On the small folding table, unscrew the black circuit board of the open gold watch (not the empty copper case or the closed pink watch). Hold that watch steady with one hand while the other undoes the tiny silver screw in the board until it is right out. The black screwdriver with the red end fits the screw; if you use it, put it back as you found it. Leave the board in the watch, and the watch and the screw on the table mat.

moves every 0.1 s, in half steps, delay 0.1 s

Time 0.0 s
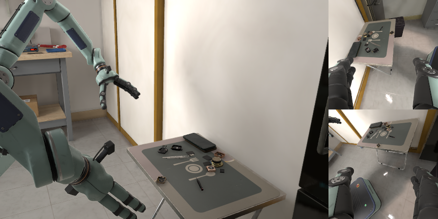C520 R467608409524568569571537440152t500408677i515590678m485590678e387499366 L448611591554565446422514439152t500592677i515409678m485409678e366499590

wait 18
R500500507502502501500
R499502540511510502500t500504500i500497500m500497500 Lt500496500i500504500m500504500
R498502571520516506500t500507500i500493500m500493500 Lt500493500i500508500m500508500
R498502557517514504500t500510500i500490500m500490500 Lt500490500i500510500m500510500
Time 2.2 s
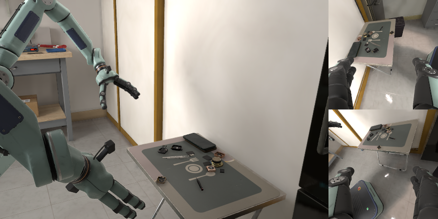C520 R467609414526565572567541438152t500411677i515588678m485588678e387500366 L448611591554565446422514439152t500589677i515412678m485412678e366499590

Rt500510500i500490500m500490500 Lt500490500i500510500m500510500
Rt500509499i500490499m500490499 Lt500491500i500510500m500510500
Rt500507499i500490499m500490499 Lt500493500i500510500m500510500
R500500500t500506500i500490500m500490500 Lt500494500i500510500m500510500
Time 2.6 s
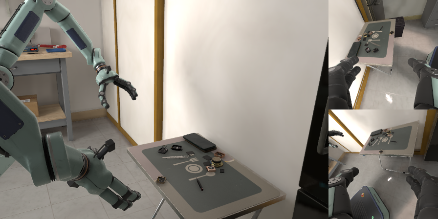C520 R467609419528561574564545438128t500423677i515574678m485574678e388500366 L448611591554565446422514439129t500577677i515426678m485426678e366499590

Rt500506500i500490500m500490500 Lt500494500i500511500m500511500
R499502502499498502500t500507500i500489500m500489500 Lt500493500i500511500m500511500
R498508506496498502500t500508500i500488500m500488500 Lt500493500i500511500m500511500
R499512512496498502500t500508500i500488500m500488500 Lt500492500i500511500m500511500
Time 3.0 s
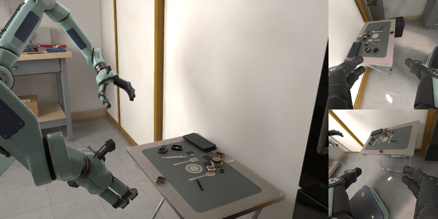C520 R467609420527562573564545438107t500431677i515561678m485561678e388500366 L448611591554565446422514439108t500569677i515439678m485439678e366499590

R500516514494496501500t500508500i500489500m500489500e507506500 Lt500492500i500511500m500511500
R499520516493496503500t500508500i500489497m500489497e510508499 Lt500491499i500511497m500511497
R499524519492496502500t500509500i500489492m500489492e513508502 Lt500491499i500512492m500512492
R500526524489494502500t500509500i500489487m500489487e516508506 Lt500491500i500511488m500511488
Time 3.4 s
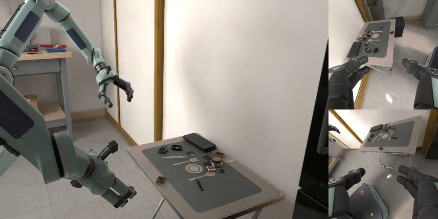C520 R467613423525565571565544438083t500441677i515547676m485547676e390501366 L448611591554565446422514439083t500559677i515453677m485453677e366499590

R501530527489494502500t500509500i500490485m500490485e518510505 Lt500491500i500510485m500510485
R503530528487494501500t500510495i500490490m500490490e520512506 Lt500490496i500510490m500510490
R505530532487494501500t500511490i500490495m500490495e522512510 Lt500490490i500510494m500510494
R507532536487494498500t500511486i500490499m500490499e524514511 Lt500489486i500510498m500510498
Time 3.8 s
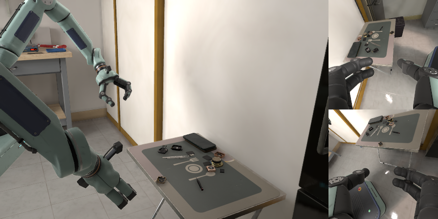C520 R467620429521572567567539437056t500454674i515533661m485533661e394504367 L448611591554565446422514439057t500547674i515467661m485467661e366499590

R511532541486494496500t500510487i500489500m500489500e525516512 Lt500490486i500510499m500510499
R513530545487494494500t500509492i500495500m500495500e528518512 Lt500490491i500510500m500510500
R517526550487494491500t500508496i500495500m500495500e529518514 Lt500492496i500511500m500511500
R523522556488494489500t500506499i500498500m500498500e529520514 Lt500493499i500505500m500505500
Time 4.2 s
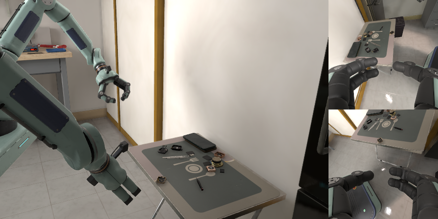C520 R470626437520577561571531437033t500467659i515523660m485523660e399507370 L448611591554565446422514439031t500533659i515479660m485479660e366499590

R525516563490496486500t500505500e530522516 Lt500495500i500505500m500505500
R528512569494496484500t500506500e531522518 Lt500494500
R530506578496496481500t500506500e533524519 Lt500493500i500502500m500502500
R531498586499498480500t500502499i500498499m500498499e533526519 Lt500494500
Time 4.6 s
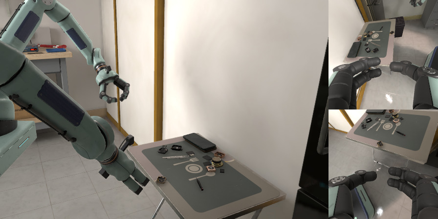C520 R475630451526578557576519438024t500474659i515521660m485521660e406512373 L448611591554565446422514439018t500526658i515485660m485485660e366499590

R528492591504500479500t500500499i500499500m500499500 Lt500494500
R523490592511502481500t500500499 Lt500495500
R516492590514506483500t500504499i500497499m500497499 Lt500499500
R513494585519508486500t500502501i500501500m500501500e532546507 Lt500497498i500503498m500503498
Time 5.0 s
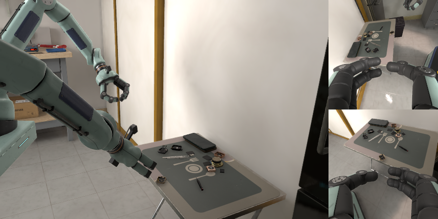C520 R481628471536571560578511439021t500476658i515520660m485520660e413518378 L448611591554565446422514439011t500519659i515485660m485485660e366499590

R505498578524512490500i500501500m500501500e533554501 Lt500498500i500501500m500501500
R499502569529516496500e532560495 Lt500498499i500502499m500502499
R494506559531518501500e530566491 Lt500499501i500498501m500498501
R490506551534518503500e528572487 Li500499501m500499501
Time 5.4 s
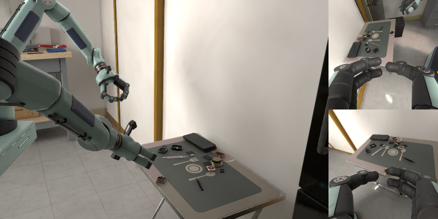C520 R482628487546558567573518434020t500478659i515520660m485520660e420528380 L448611591554565446422514439007t500517658i515487659m485487659e366499590

R487504544537520506500e524574485
R486502539538522508500e523580484
R486502532538524511500e519584479
R484500523540524512500e515582481
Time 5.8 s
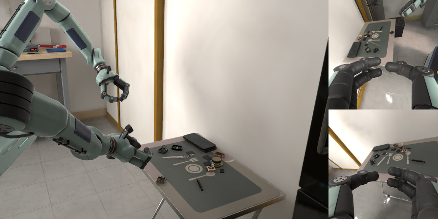C520 R480628496554543572561540431020t500478659i515520660m485520660e425542378 L448611591554565446422514439008t500516658i515486660m485486660e366499590

R484500513539524514500e509580479
R486500507540524515500e506580477
R487500501539524517500e502584479
R488496497538522516500e498580482
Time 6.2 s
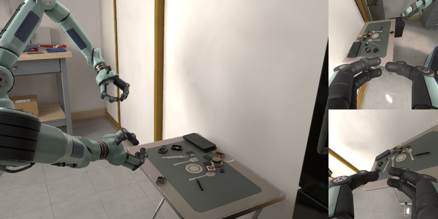C520 R477627499563529572543565437020t500478659i515520660m485520660e428559374 L448611591554565446422514439008t500516658i515486660m485486660e366499590

R489496491538522516500e495576482
R491490489539522514500e493574486
R492490487537522513500e492570487
R493488486534522513500e489570488
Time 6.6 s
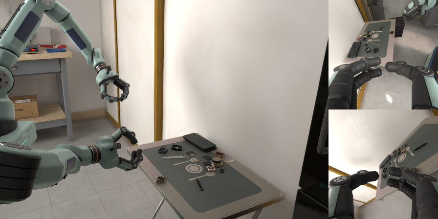C520 R475626497572517568525584452020t500478659i515520660m485520660e427574370 L448611591554565446422514439008t500516658i515486660m485486660e366499590

R494488484533520512500e488564489
R493488481530518508500e487560491
R495484479529518507500e487552494
R496486481528516509500e486550496
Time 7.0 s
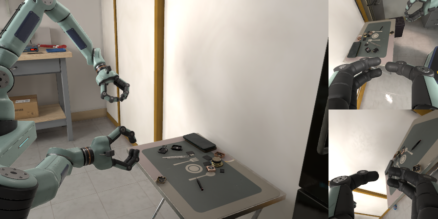C520 R474623493580509560512595471020t500478659i515520660m485520660e424587368 L448611591554565446422514439008t500516658i515486660m485486660e366499590

R496488481526514508500e486546496
R496488481523514506500e488542497
R498490482521512504500e488536499
R497490486518510505500e488532499
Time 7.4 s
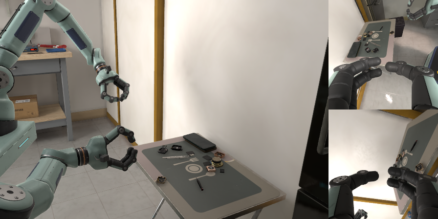C520 R474620489585504552504599487020t500478659i515520660m485520660e422596366 L448611591554565446422514439008t500516658i515486660m485486660e366499590

R497492486515510503500e490530501
R498494489511508502500e493524500
R499496490509506501500e494516498
R500496493506504502500
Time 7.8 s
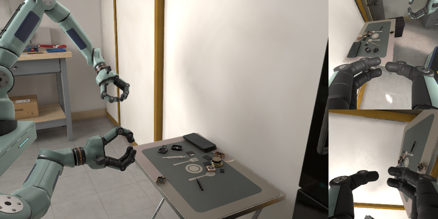C520 R473618486588501547500600497020t500478659i515520660m485520660e420602366 L448611591554565446422514439008t500516658i515486660m485486660e366499590

R499498497504502501500
hold
hold
hold
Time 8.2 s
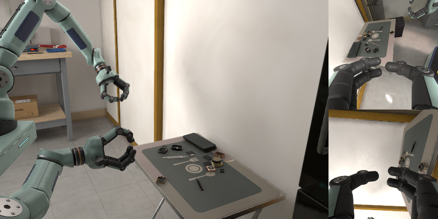C520 R473618485589500546500600500020t500478659i515520660m485520660e419604366 L448611591554565446422514439008t500516658i515486660m485486660e366499590

hold
L501500498
L502502497499500502500
L506504494499500504500
L509506494498500506500
L510508492498502506500
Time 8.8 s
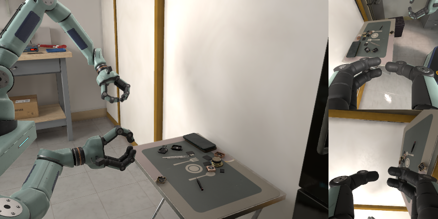C520 R473618485589500546500600500020t500478659i515520660m485520660e419604366 L448612590553566446422512439008t500516658i515486660m485486660e367499590

L511510491499502509500
L515510488499500509500
L516512487498500511500
L519514486499502512500
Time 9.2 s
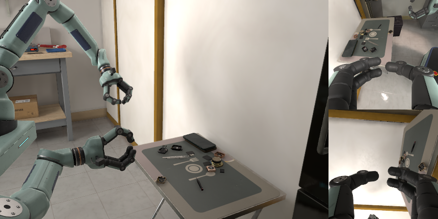C520 R473618485589500546500600500020t500478659i515520660m485520660e419604366 L451614588548568445421506439008t500516658i515486660m485486660e370501590

L520516485500502514500
L522516481500500514500e524512497
L526516479500500514500e524514497
L528518480502498516500e531514494
